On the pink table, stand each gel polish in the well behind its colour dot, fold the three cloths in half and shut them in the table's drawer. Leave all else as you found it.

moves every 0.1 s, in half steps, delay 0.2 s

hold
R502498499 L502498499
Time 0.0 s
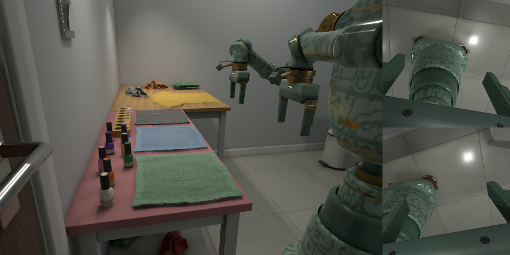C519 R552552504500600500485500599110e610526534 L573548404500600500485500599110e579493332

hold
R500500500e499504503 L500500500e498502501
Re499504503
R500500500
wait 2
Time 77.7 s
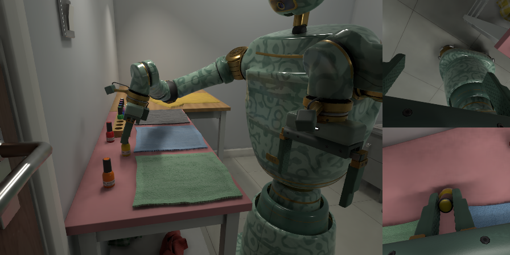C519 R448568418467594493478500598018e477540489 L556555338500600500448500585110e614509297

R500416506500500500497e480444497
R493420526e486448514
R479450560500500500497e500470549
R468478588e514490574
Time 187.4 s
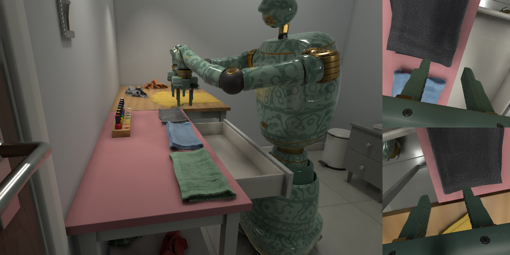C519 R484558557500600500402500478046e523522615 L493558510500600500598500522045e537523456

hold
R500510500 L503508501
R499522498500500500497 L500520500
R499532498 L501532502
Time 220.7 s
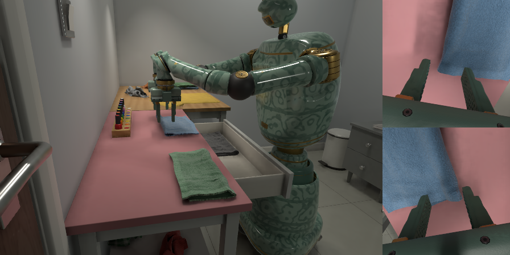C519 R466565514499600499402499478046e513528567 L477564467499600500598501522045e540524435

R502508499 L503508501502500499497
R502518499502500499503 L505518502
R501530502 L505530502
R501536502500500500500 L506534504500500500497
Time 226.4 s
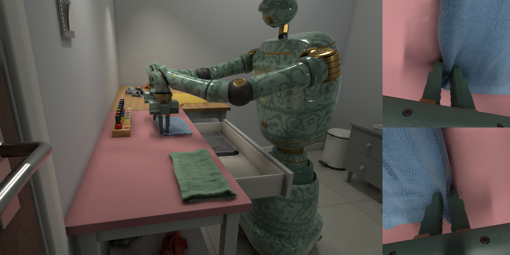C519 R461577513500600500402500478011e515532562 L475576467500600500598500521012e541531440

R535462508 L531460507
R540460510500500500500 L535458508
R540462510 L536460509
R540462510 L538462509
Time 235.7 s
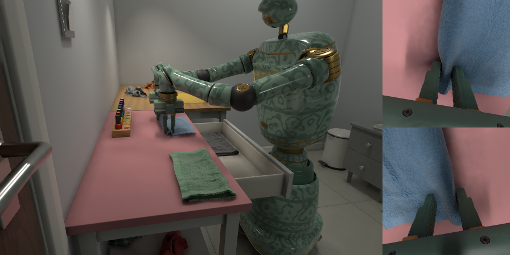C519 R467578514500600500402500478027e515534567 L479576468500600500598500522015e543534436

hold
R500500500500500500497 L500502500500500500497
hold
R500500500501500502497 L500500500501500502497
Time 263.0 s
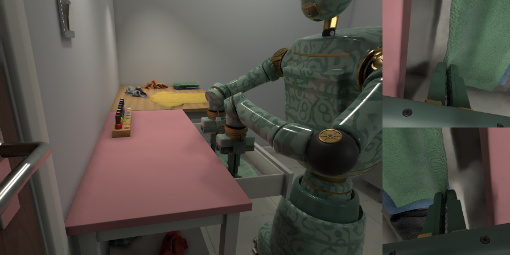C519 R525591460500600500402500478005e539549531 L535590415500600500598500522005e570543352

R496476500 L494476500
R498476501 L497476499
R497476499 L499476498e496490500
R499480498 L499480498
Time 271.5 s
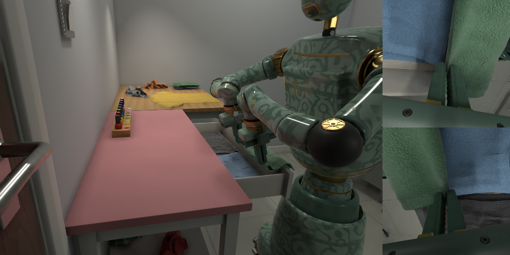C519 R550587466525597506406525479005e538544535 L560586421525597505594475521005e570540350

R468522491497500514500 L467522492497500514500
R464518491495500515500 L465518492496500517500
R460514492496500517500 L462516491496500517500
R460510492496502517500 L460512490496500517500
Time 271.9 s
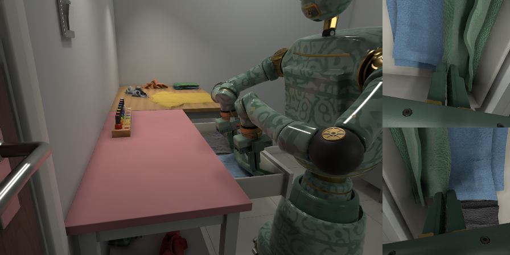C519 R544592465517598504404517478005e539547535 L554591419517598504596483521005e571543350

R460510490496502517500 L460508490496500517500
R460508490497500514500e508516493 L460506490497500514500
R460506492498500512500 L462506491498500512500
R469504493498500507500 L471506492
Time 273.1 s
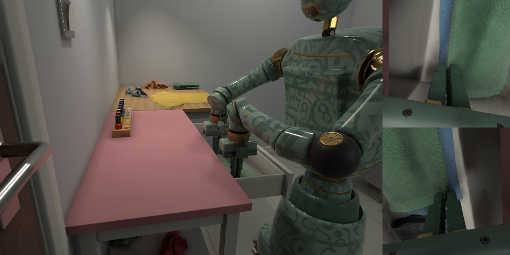C519 R528596461500600500402500478005e540551532 L538595416500600500598500522005e571545352

R524444506502500493500 L521444505502500493500
R531440507502500493500 L531440507502500493500
R540444508503500490500 L538444509501500491500
R542446509503500490500 L540446510503500490500
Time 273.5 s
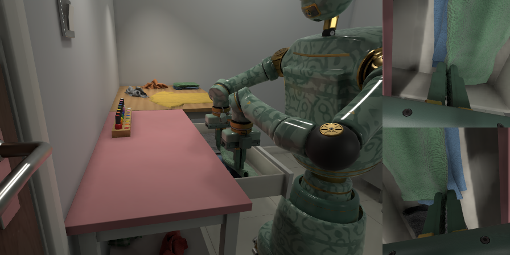C519 R532586462503600501402503478005e536542533 L542585417503600501598497522005e568537350

R543446511503500490500 L542446509503500490500
R545446510502500488500e486460501 L542446509502500488500
R545446510502500488500e487460501 L543446511504500488500
R541446512504498488500e488456503 L540446514504500488500
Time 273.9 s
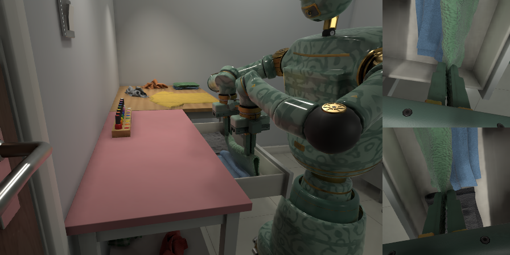C519 R540574464509600502403510479005e532532534 L551573419509600502597490521005e565527349

R539446517504498488500e491456506 L539448517502500488500
R535452529502500488500 L534452532502500488500
R528460543502502488500 L524460544502500488500
R518470555503500490500 L515470554503500490500e471484546
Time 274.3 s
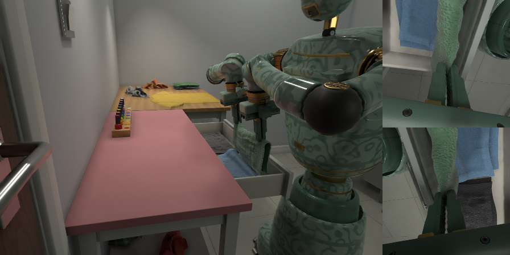C519 R549563467517598504404518478005e530523537 L559562422517598504596482521005e562518351

R509478561502500493500 L509478561e470492555
R502484564 L502484566501500497500e472492559
R497490564501500497500 L498490565501500497500e475492562
R494496565 L494496565e477498561
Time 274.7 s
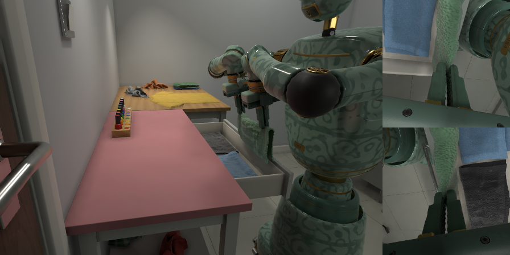C519 R552558477523597505405523479005e534519546 L562556432523597505595477521005e558515359

R491498564 L489498565e481502559
R489498565 L489498565
R490498562 L490500562
R491500549 L491500549
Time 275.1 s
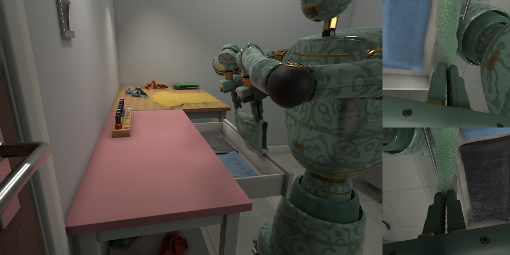C519 R550556493524597505405525479005e546517563 L560555448524597505595475521005e552514376

R494500533 L494498533
R496498517 L498498516
hold
L500500500
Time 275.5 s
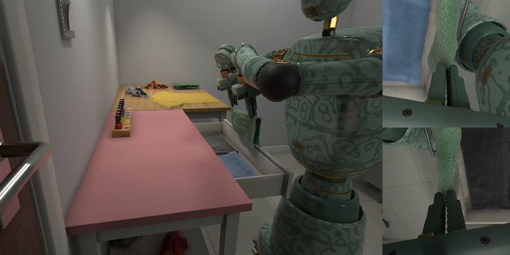C519 R549556502524597505405525479005e552516569 L559555457524597505595475521005e551513383

R502500499
hold
hold
hold
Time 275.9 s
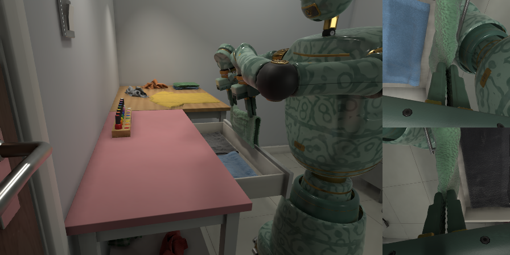C519 R549556503524597505405525479005e552516570 L559555458524597505595475521005e550513384

hold
hold
hold
hold
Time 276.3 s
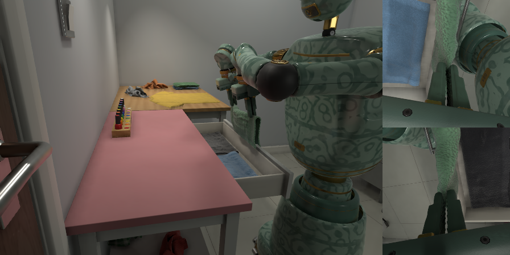C519 R549556503524597505405525479005e552516570 L559555458524597505595475521005e550513384

hold
B500497500
B500487500
B500474500
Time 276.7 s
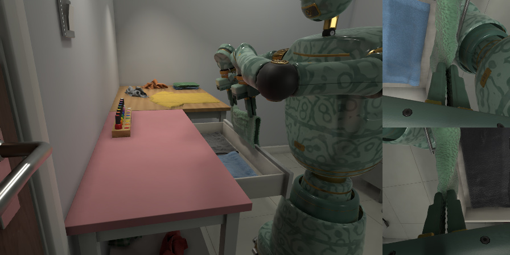C519 R549556503524597505405525479005e552516570 L559555458524597505595475521005e550513383

B500463500
B500457500
B501455500
B501459500
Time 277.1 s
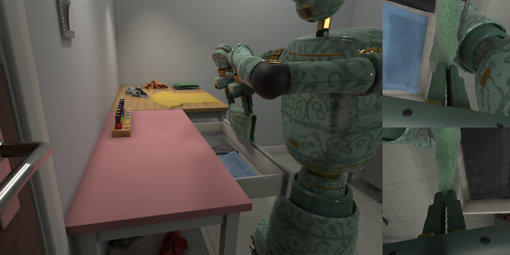C519 R546556515524597505405525479005e549516584 L556555470524597506595475521005e547513398

B500467500
B500478500
hold
hold
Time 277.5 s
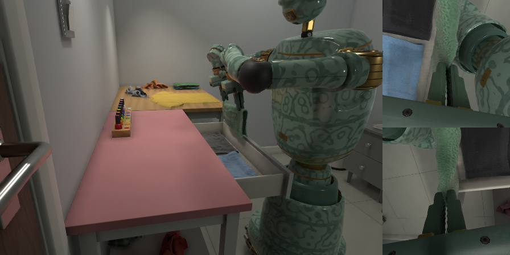C519 R542556531524597505405525479005e546516598 L552555486524597505595475521005e544513412

hold
hold
hold
hold
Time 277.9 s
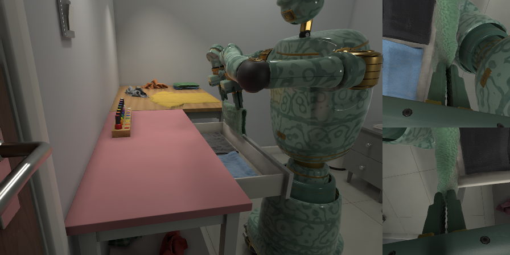C519 R542556531524597505405525479005e546516598 L552555486524597506595475521005e544513412

hold
hold
hold
hold
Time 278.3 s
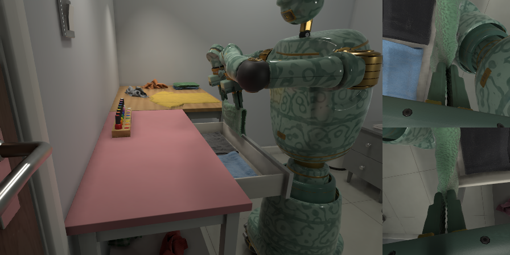C519 R542556532524597505405525479005e546516599 L552555486524597505595475521005e544513412

hold
hold
hold
hold
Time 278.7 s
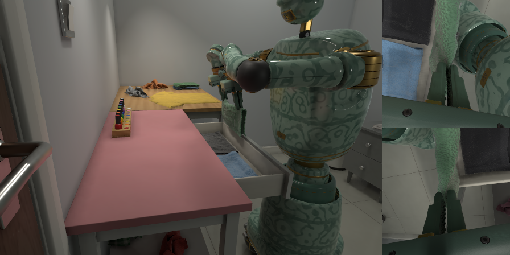C519 R542556532524597505405525479005e546516599 L552555486524597505595475521005e544513412

hold
hold
hold
hold
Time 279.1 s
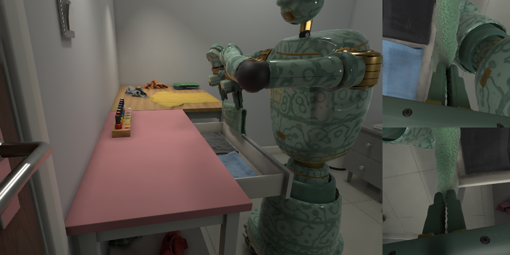C519 R542556532524597505405525479005e546516599 L552555486524597505595475521005e544513412

hold
hold
hold
hold
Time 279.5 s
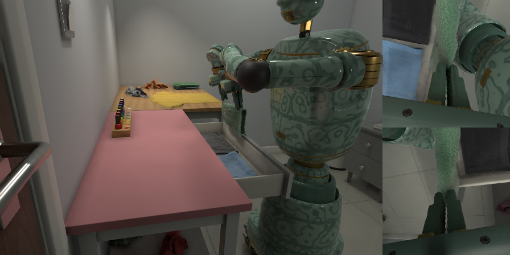C519 R542556532524597505405525479005e546516599 L552555486524597505595475521005e544513412

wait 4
R500508500 L500508500
R498518501 L500518500
R496528500 L497528499
R494534500 L494536500
R493536498 L491538499
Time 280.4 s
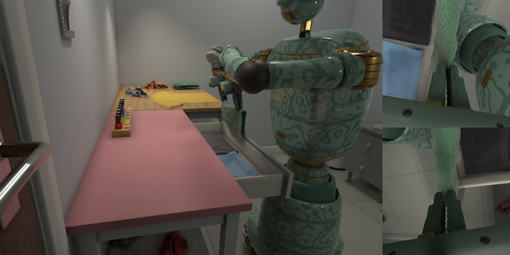C519 R542558532524597505405525479005e546517599 L552557487524597505595475521005e544515412

R488536498 L490536497
R483534496 L485534495
R481532495501500502500 L481532495
R476528494 L476528494499500503500
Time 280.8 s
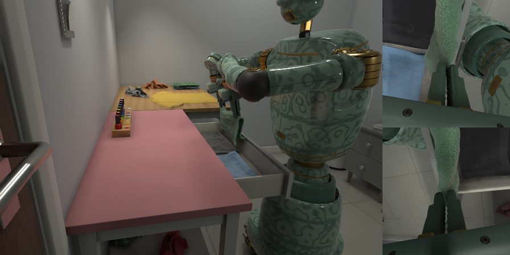C519 R539567531525597505405525479005e546522598 L550566486524597505595475521005e545522412

R471524492500500504500 L472524494e504524500
R467522494 L469522493500500504500
R467520492498500505500 L467522492500500504500
R467518492498500507500 L467520492498500507500
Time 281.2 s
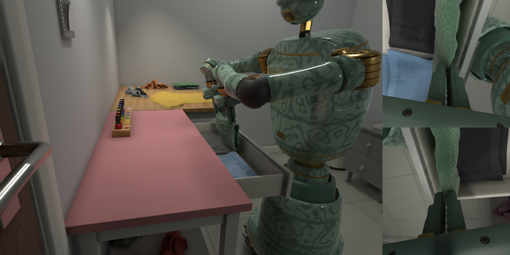C519 R534573530523597505405523479005e545526595 L544572485523597505595476521005e546527412

R467518492498500507500 L467518492498500507500
R467518492498500507500 L467518492498500507500
R467520492497500510500 L467520492497500510500
R467524494498500512500 L469524493497500510500
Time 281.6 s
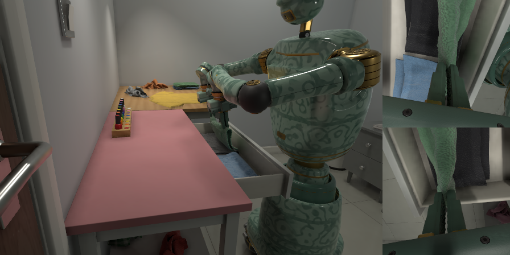C519 R526578528519598504404519479005e543529593 L536577483519598504596481521005e547529412

R470526495498500512500 L471526492497500510500
R474528493497500510500 L474528493498500512500
R474530493498500512500e508530493 L476530494498500512500
R478532494498500512500 L479532495498500512500e510528503
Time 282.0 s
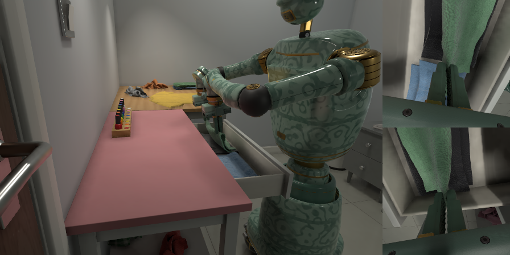C519 R519583527512599503403512479005e543534591 L529582482512599503597488521005e548533412

R481534497498500512500 L481534495498500512500e510530504
R483534496497500510500 L483536496497500510500
R486534497497500510500 L488534496497500510500
R490528497498500507500 L492528497498500507500
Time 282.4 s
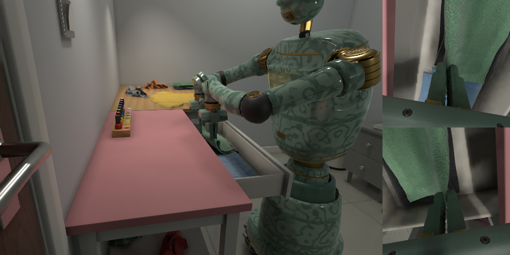C519 R514591526505600501402505478005e545540590 L524590481505600501598495522005e550538413

R495518498498500505500 L495520498500500504500
R497508499
L500502500
hold
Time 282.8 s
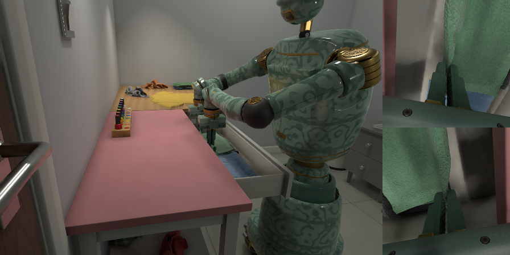C519 R512596525500600500402500478005e547543589 L523595480501600500598499521005e551541414

hold
R500500500501500502510 L500498500501500502510
R497498499501500502516 L497498499501500502516
R497498497500500500500 L496498500
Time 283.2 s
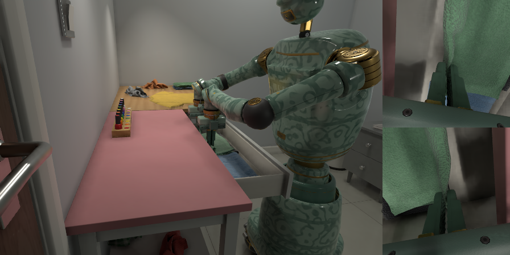C519 R512596525500600500402500478015e547543589 L522595480500600500598500521009e551541413

R495496498 L493496498
R496494500 L496494500
R496490500 L497490499
R497482499 L497482499
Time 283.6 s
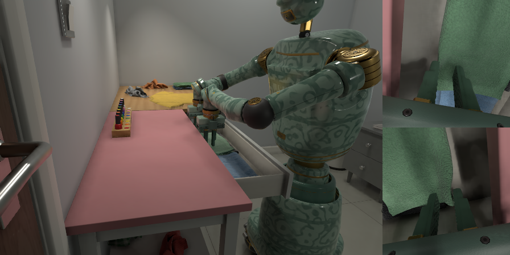C519 R511596525500600500402500478021e546543589 L521595480500600501598500522021e551541413

R500474500 L500476500
R503466501 L502466499
R502458499500500500503 L502456499498500501504
R504446500 L504446500
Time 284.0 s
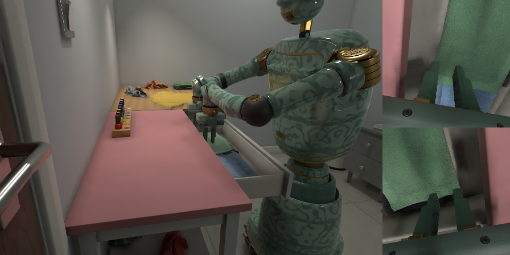C519 R511591525500600500402500478021e545540589 L521590480500600501598500521021e549538413

R510434503500500500509 L508434503499500498508
R519426503 L517424504
R528422506500500500511 L528420506500500500511e487446494
R538424509 L535424508
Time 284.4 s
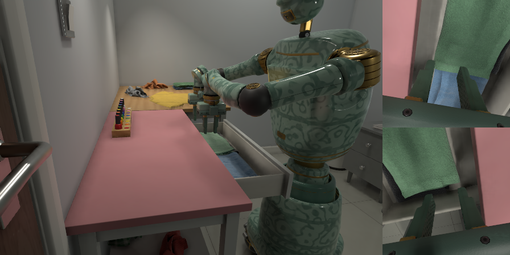C519 R513577525499600500402499478033e543532591 L523576480500600500598500521033e546528412

R542430509501500497511 L540430510500500500511
R542446509 L540446510
R537460507499500498505 L536460509501500497506
R526474505500500500500 L526474507
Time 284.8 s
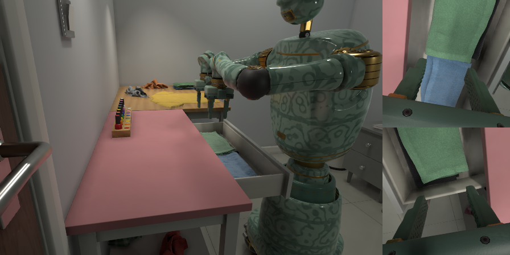C519 R521563527500600500402500478055e543522595 L531562482499600500598501521055e544516411

R514484503 L517484504
R507494502
R503498501
hold
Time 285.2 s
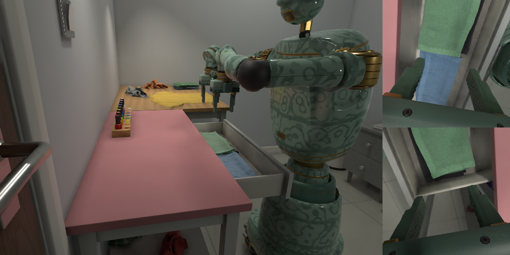C519 R524559528499600500402499478060e544519596 L535558483500600500598500521061e544512412

L500498500
B499500500
B493503500
B480507500
B466511501
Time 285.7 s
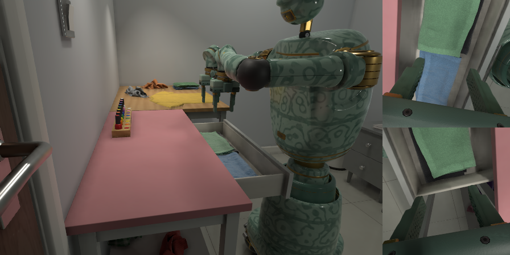C519 R525559528500600500402500478060e544519596 L535558483500600500598500521061e544512412

B455515501
R506496500 B448518501
B445519501
B446518502
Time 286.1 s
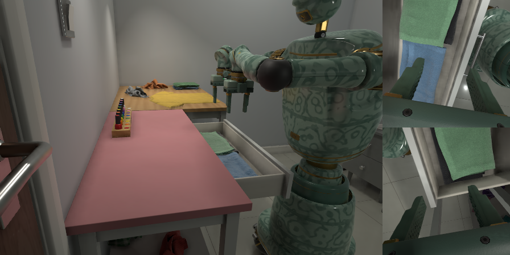C519 R544559526500600500402500478060e564519594 L554558480500600500598500522061e564512409

B450517502
B458514501
B470510500
B485505500
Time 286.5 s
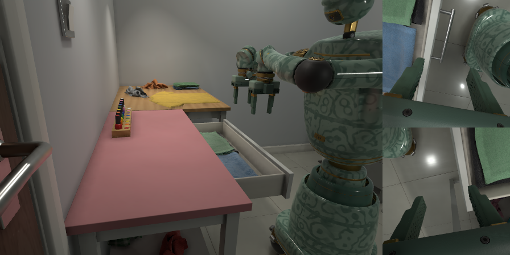C519 R565559523499600500403499478060e581519592 L575557478500600500598500522061e582512407

hold
hold
hold
hold
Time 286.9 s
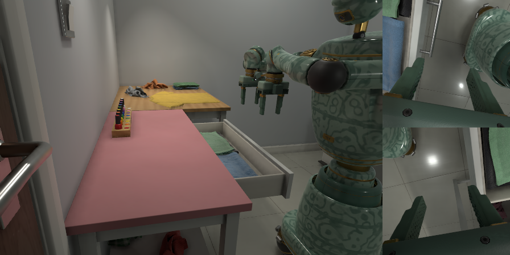C519 R570559522500600500403500478060e590519591 L581558477500600500598500522061e591512406

hold
hold
L500510500498500507497
L500520500497500514500
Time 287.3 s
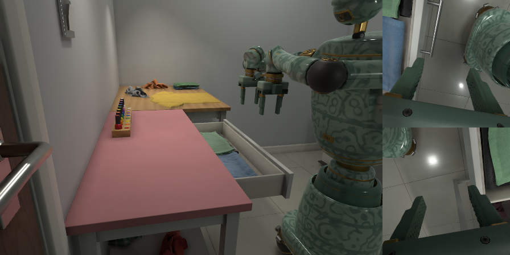C519 R571559522500600500403500478060e590519591 L581558477500600500598500522061e591512406

L498530501495500521497
L496538500493500526500
L496540500494500528497
L496540501494500528500
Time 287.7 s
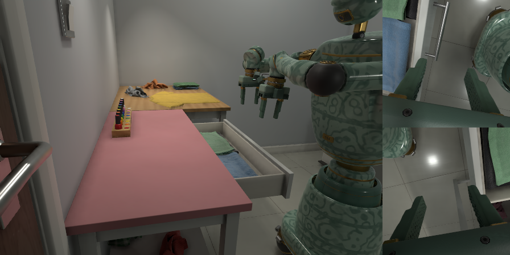C519 R571559522500600500403500478060e590519591 L580564477486599497596515522054e591515407

L496540501492500529497e501524514
L496540501492500529500
L496538501494500528497
L496536500494502528500
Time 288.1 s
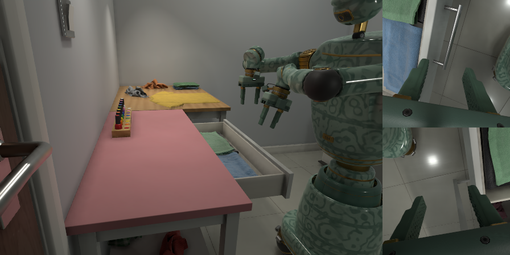C519 R571559522500600500403500478060e590519591 L579573477465593492591536521048e591520410

L496536501494502528497
L496536501494500528500
L496534501492500529497
L496532501492500529500
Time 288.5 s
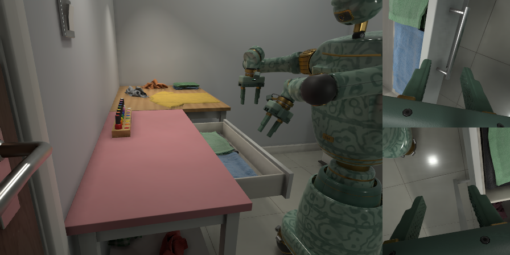C519 R571559522500600500403500478060e590519591 L578581477446583488581555518042e592523415

L496534501494500528497
L493536498494500528500e509532529
L486540497494500528497e514550518
L481542497493500526500e518562508
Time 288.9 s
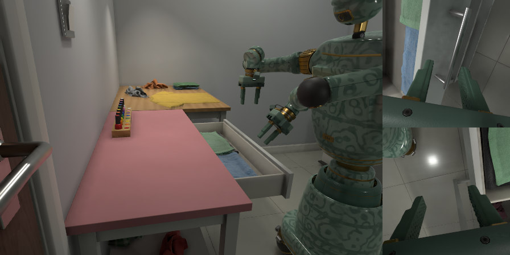C519 R571559522500600500403500478060e590519591 L576589478430569484567572515036e593528422

L479536495495502519497e520556496
L476524494497502510500e516540487
L485512495500500504500e508520488
hold
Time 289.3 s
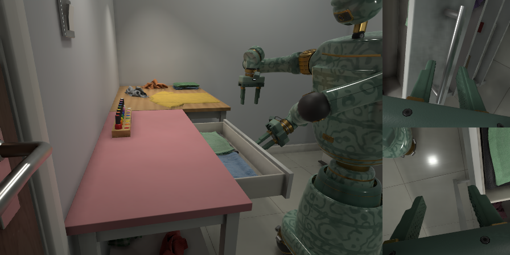C519 R571559522500600500403500478060e590519591 L571597477420558482556582512030e597539422

hold
hold
L502498499500500500492
hold
L500500500500500500492
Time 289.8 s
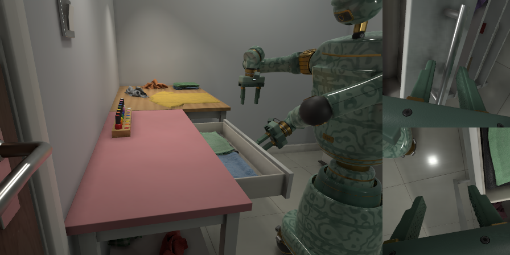C519 R571559522500600500403500478060e590519591 L571597476420557482556582513030e597540421

L500500500500500500492
L500498500500500500492
L502498499500500500494
L500498500500500500496
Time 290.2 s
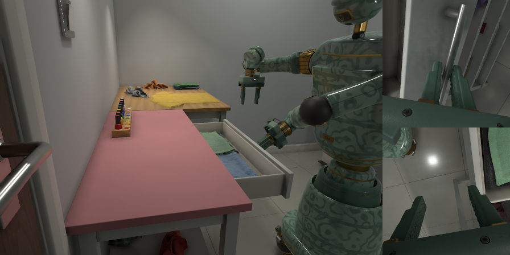C519 R571559522500600500403500478060e590519591 L571597476420557482556582513010e597540421

hold
L500498500500500500496
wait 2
L496498500
L490498497
L483498496
